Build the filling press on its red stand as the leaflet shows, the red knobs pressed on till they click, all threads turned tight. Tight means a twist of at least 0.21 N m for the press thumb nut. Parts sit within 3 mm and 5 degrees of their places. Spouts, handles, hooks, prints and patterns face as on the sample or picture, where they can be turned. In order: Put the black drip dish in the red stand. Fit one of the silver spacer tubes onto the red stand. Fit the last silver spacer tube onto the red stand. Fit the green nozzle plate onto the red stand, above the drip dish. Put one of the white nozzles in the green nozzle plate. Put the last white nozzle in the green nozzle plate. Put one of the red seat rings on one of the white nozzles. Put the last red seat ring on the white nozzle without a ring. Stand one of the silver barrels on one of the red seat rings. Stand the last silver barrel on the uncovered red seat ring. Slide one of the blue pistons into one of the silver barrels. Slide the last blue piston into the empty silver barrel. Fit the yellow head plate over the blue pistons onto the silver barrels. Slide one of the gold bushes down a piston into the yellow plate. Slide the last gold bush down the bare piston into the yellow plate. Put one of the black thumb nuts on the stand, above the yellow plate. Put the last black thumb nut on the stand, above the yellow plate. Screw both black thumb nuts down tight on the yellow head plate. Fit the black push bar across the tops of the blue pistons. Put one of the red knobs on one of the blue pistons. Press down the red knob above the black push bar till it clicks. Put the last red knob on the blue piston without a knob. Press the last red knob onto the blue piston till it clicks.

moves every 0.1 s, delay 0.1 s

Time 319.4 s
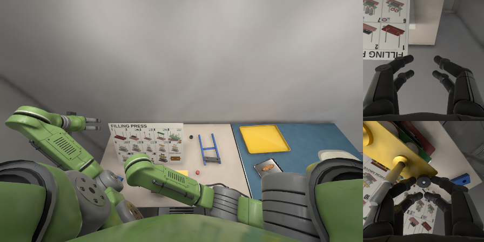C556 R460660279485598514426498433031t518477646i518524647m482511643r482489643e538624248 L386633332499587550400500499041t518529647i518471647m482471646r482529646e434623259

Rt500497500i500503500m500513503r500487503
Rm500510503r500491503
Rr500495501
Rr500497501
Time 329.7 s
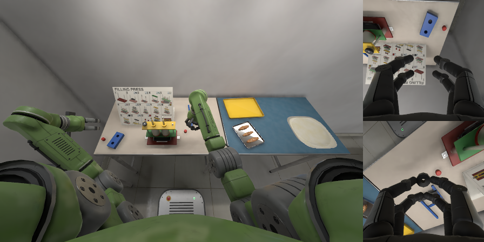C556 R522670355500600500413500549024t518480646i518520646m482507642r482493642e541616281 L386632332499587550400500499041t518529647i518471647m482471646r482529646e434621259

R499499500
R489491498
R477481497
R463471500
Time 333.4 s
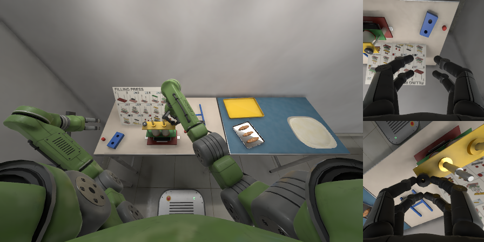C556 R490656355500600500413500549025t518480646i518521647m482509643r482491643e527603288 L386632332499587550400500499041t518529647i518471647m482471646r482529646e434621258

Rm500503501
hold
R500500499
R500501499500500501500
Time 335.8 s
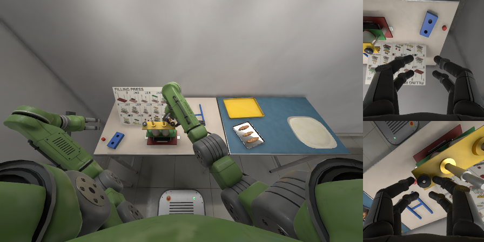C556 R490660355499600500413500549036t518475646i518527647m482522646r482479645e527605288 L386632332499587550400500499041t518529647i518471647m482471646r482529646e434621258

Rm500504501r500495501
hold
hold
R501488499500501500500 L506499500498494500500
R502478499500503500500t501497500i500502500m500503500r500497500 L512501503495486500500
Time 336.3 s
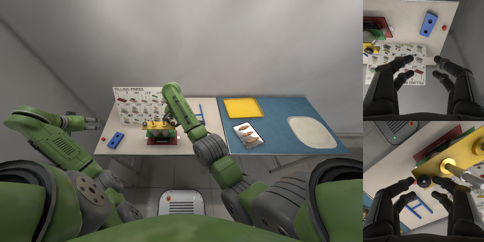C556 R490660355500600500413500549036t518474646i518526646m482526647r482474646e527604288 L386632332499587549400500498041t518529647i518471647m482471646r482529646e435621258

R503482498501510500500 L522504508493479499500
R504494497500517500500r500498500 L532509513491474498500
R503499497500517500500 L539512518491471497500
R503500499500513500500 L541514521491470496500
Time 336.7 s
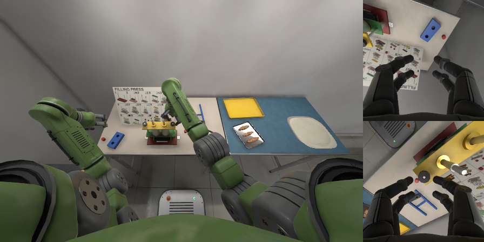C556 R491654355500600500423500564040t519471646i518528646m482528647r482472646e528601287 L396635336486592536406500465041t518529647i518472647m482471646r482529646e441622262

R502501499500507500500 L542516521492470495500
R501500499 L542517520492469494500
L541516519493469493500
L540515518495469492500
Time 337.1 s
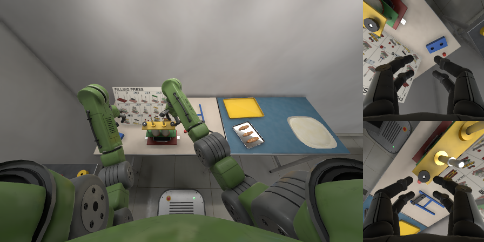C556 R491654355500600500429500570040t519471646i518528646m482528647r482472646e527601287 L414643345481597516432499427041t518529647i518472647m482471646r482529646e445620271

L538516515496469492500
L536515511497469492500
L532513507499470492500
L527511504500471492500
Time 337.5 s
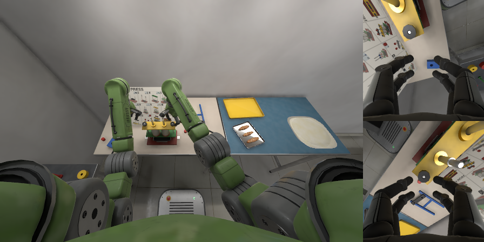C556 R491654354500600500429500570040t519471646i518528646m482528647r482472646e527601286 L430650351488599502473499404041t518529647i518472647m482471646r482529646e447619279

L521508500500474493500
L515506496500477494500
L510504494501483495500
L505502495501488496500
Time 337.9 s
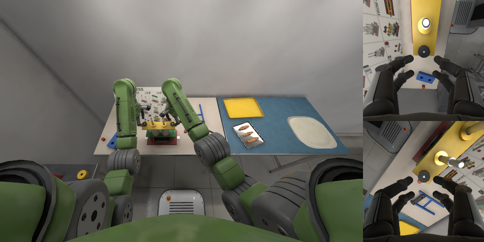C556 R491654354500600500429500570040t519471646i518528646m482528647r482472646e527601286 L438654351497600499510500400041t518529647i518472647m482471646r482529646e448619279

L503500497
L501499499500498500500
hold
hold
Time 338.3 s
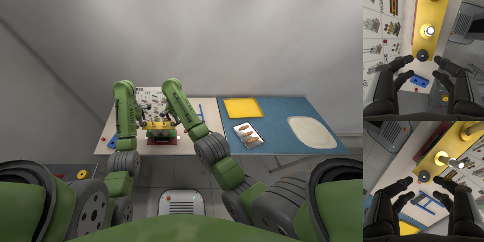C556 R491654355500600500429500570040t519471646i518528646m482528647r482472646e528601287 L439654350500600500518500402041t518529647i518472647m482471646r482529646e448619279

hold
hold
L501498498
R500499498 L502496498
hold
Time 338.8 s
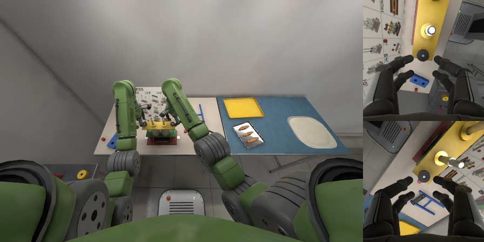C556 R491654354500600500429500570040t519471646i518528646m482528647r482472646e527601286 L439654350500600500518500402041t518529647i518472647m482471646r482529646e448619279

hold
R500500500500494500500 L502500498500493500500
R499502501500488500500 L502500497500486500500
R498503502500484500500 L502500496500481500500
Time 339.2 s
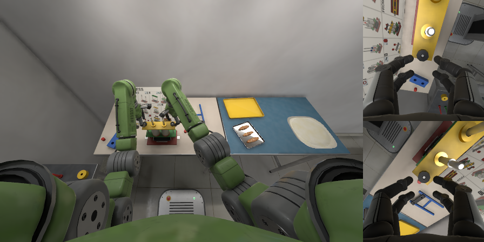C556 R490655355500600500425500566040t519471646i518528646m482528647r482472646e527602287 L440654350500600500525500403041t518529647i518472647m482471646r482529646e448619278

R498504502500483500500 L503501496500478500500
R499509500500488500500 L503501497500476500500
R500513499500495500500 L502501497500476500500
R500509499 L502500496501477500500
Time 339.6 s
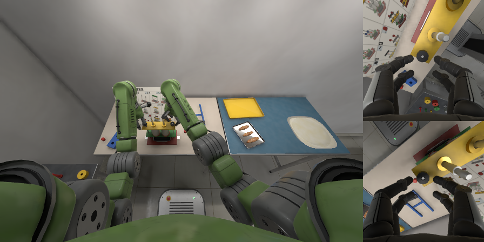C556 R489658355500600500413500550040t519471646i518528646m482528647r482472646e526604288 L440654349500600499555500417041t518529647i518472647m482471646r482529646e449619277

L503501496501477500500
L503501496500477499500
L503502496500479499500
L502509497500486500500
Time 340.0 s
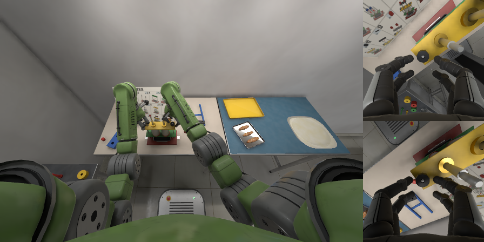C556 R489660356500600500413500549040t519471646i518528646m482528647r482472646e526604288 L441655348501600500580499441041t518529647i518472647m482471646r482529646e449621276

R501500499t500502500i500498500m500497500r500502500 L501515498500494501500t500497500i500503500m500502500r500498500
Rt500508500i500492500m500491500r500508500 L500510499t500492500i500506500m500508500r500492500
Rt500501500i500498500m500498500r500502500 L501503499500500500500t500493500m500510500r500490500
Rt500505499i500493498m500493498r500507498 Lt500495500i500506500m500504500r500495500
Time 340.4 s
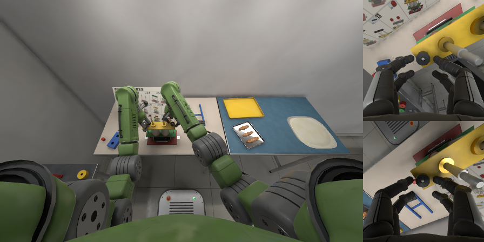C556 R489660356500600500413500549032t519476646i518524646m482524647r482475646e526604288 L441660347500600500586500448033t518524647i518475647m482475646r482525646e449625275

Rt500503500i500497500m500497500r500503500 Lt500496500i500506500m500504500r500495500
Ri500496500m500496500r500504500 Lt500497499i500504498r500497499
Rt500499500m500497501r500503501 Lt500494498i500509497m500508498r500492498
Rt500501500i500499500m500499500r500501500 Lt500492497i500514495m500512496r500489496
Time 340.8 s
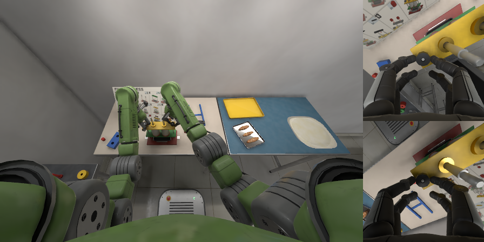C556 R489660356500600500413500549027t519477647i518521646m482520646r482479646e526604288 L441660347500600500586500448026t518520647i518478647m482480646r482519646e449625276

Rt500505498i500494498m500495498r500505498 Lt500492497r500490496
Rt500505499i500495499r500503499 Lt500491497i500515495m500508497r500492497
Rt500505499i500495499r500503499 Lm500504499r500496499
Rr500502500
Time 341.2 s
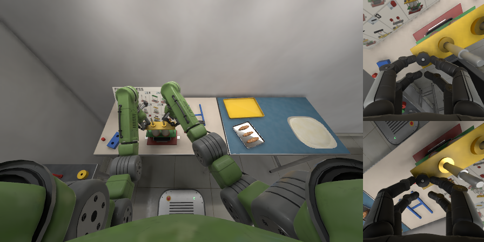C556 R489660356500600500413500549026t519478646i518520646m482516645r482483645e526604288 L441660347500600500586500448024t518519646i518479646m482492642r482508642e449625275

Ri500495499m500499500
Rt500505499i500494498m500499500 Li500513496m500500501r500500501
Lt500492498m500499501r500501501
R502499498500501500500m500498500r500501499 L501498499500502500500t500493498i500512497m500498501r500502501
R503499498500511500500i500494498 L499499500500512500500t500494498i500510497m500497500r500503500
R504499497500525500500t500505498i500493498r500502499 L498499501500524500500t500495498i500508497m500496501r500504501
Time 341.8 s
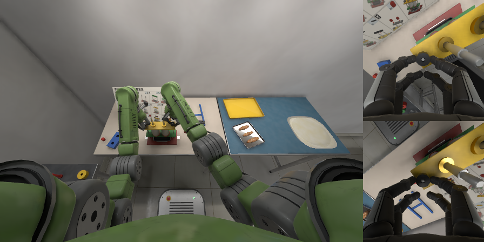C556 R490660355500600500417500555025t519479647i518520646m482513645r482485644e527604288 L441660348500600500581499442024t518519646i518479647m482491643r482509643e449624276

R505499494500540500500t500507498i500491498m500498499r500502500 L497499503501539500500t500496499i500507498m500495502r500505502
R506500492500551500500m500498499r500502500 L497499506501550500500
R505499491500556500500i500490497m500497499r500503499 L498499507500555500500t500494498i500509497m500500499r500499500
R504499490500557500500t500507498i500488496m500497499r500503499 L499499507500556500500t500493498i500510497m500503499
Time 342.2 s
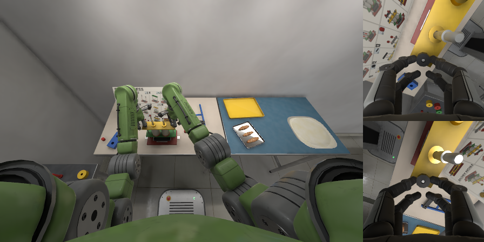C556 R491660353500600500472500596024t519480646i518520646m482511644r482488644e528601285 L440660350501600499526499403024t519519647i518479646m482487645r482513645e448621277

R502500490500558500500t500507498i500486496m500496499r500504499e502502494 L500499507501557500500i500509498m500502499r500498499
R500500490500557500500t500508498i500485495m500496499r500504499 L502499507501557500500
R498499490500557500500t500508497e499503496 L505499507501556500500t500494498i500508498
R496500491500555500500i500487496 L506499506501554500500i500507498m500499500r500501500
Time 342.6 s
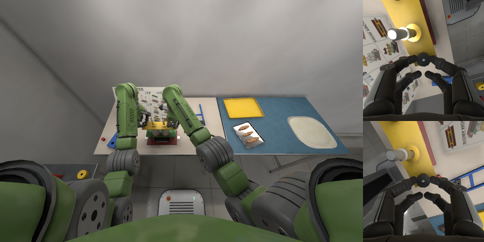C556 R491660349500600500555500584023t519481646i518520646m482507643r482492643e529601282 L440660354501600500444500417023t519520647i518480647m482489644r482511644e448617279

R496500493500546500500t500506498i500489497m500502501r500498501e498501499 L506499504501545500500i500505499m500498501r500502501
R497499495500531500500t500504499i500492498e498503500 L505499502500530500500t500496499i500504499
R500499498500506500500t500501500i500497499m500501500r500499500e499504502 L502499499500505500500t500499500i500501500m500500501r500500501
R503500500500481500500t500499500i500500499 L499499497500480500500t500501500i500499500m500501499r500499499
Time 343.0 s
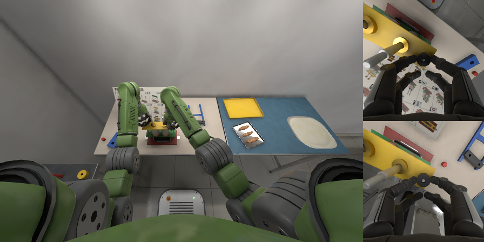C556 R490660348500600500585500552024t519480646i518521647m482509643r482490644e529602281 L441660355501600500415500448025t519521647i518480647m482487645r482512645e449614280

R505499503500460500500t500499500i500501500 L497499495500460500500t500501500m500500499r500500499
R506500505500447500500t500498500i500501500m500502500r500498500 L496499493500447500500t500501499i500498499m500498499r500502499
R505499507500442500500t500498500i500502500m500503500r500497500 L497499491500442501500t500502499i500497499m500497500r500503500
R503499508500441500500t500495500i500504500m500508501r500492501e498511510 L498500490500442501500t500505500i500495500m500492501r500508501e500498493
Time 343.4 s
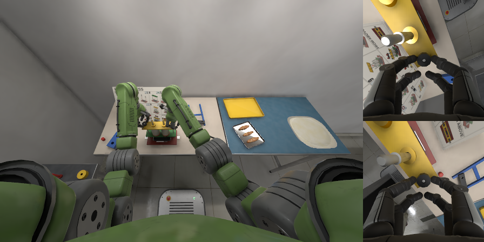C556 R491660350500600500530500595028t519478647i518523647m482510643r482489643e529604283 L439659353500600500470500404029t519523646i518478646m482486644r482513644e448619279

R501499508500441500500t500496500i500503500m500512502r500489502e498507507 L500500490500442500500t500503500i500496500m500491502r500510502e500497492
R499499507500442500500t500498500m500512503r500489503 L502499490500441500500m500491502r500509502
R498500506500442500500m500509503r500491503 L504499490500441500500m500494502r500507502
R496499506500443500500t500503500i500497500m500500502r500500502 L506499492500444500500t500497500i500502500m500501501r500499501
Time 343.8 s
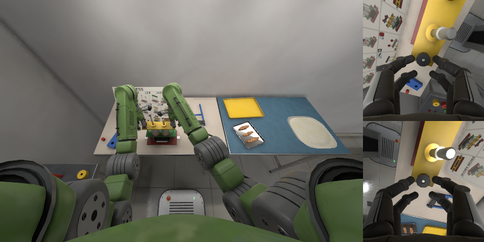C556 R491660354500600500446500584035t519475647i518526647m482522646r482478646e527607287 L440660349500600500555500416035t519526647i518474646m482477646r482523646e448620276

R496499504500454500500t500505500i500495500m500497501r500503501 L506500494499454500500t500495500i500504500m500504500r500496500
R497499502500469500500t500505500i500495500m500496500r500505500 L505499496500469500500i500504500m500505500r500495500
R500500499500494500500t500505500i500495500e499506503 L501499498500494500500t500495500i500504500
R503499497500519500500t500503499i500496499m500496499r500504499 L498499500500519500500t499500500i500501500m500501500r500499500
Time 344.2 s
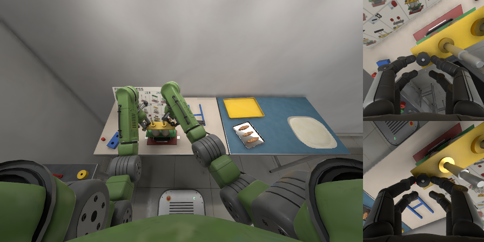C556 R489660355500600500415500552027t519478647i518521647m482519647r482481647e526609288 L441660347500600500585500448028t519521647i518477647m482481646r482519646e449623275

R505499494500540500500t500506497i500492497m500491497r500508497 L496499503500540500500t500497499i500506499m500504499r500495499
R506499493500553500500t500508497i500489496m500489496r500510496e502497497 L496499506500553500500t500493498i500511497m500509497r500491497e498487504
R506499492501558500500t500506498i500491497m500493498r500506498 L497499507500558500500t500491497i500513496m500512496r500488496
R504499491501559500500i500490496m500496498r500504498 L499499508501559500500
